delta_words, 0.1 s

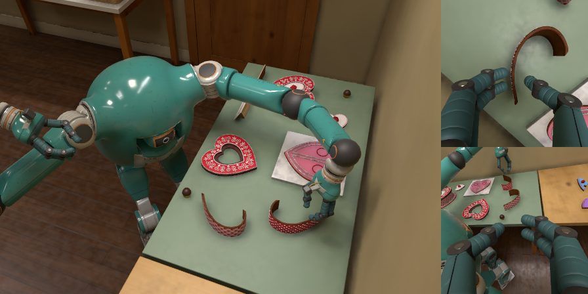R -414 736 706, 86 50 -14, -24 13 -96, 24, tips 0 -23 145, 12 18 146, -12 18 146. L 246 936 627, -22 97 -6, -42 -4 91, 23, tips 0 23 145, 12 -17 146, -12 -17 146. Base. Camera 1838, -1 73 69, 100 2 0

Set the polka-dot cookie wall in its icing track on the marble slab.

R close 2t500501500i500501500m500501500 L left 1 down 8 near 1 close 1t500499500i500498500m500498500 B500500500
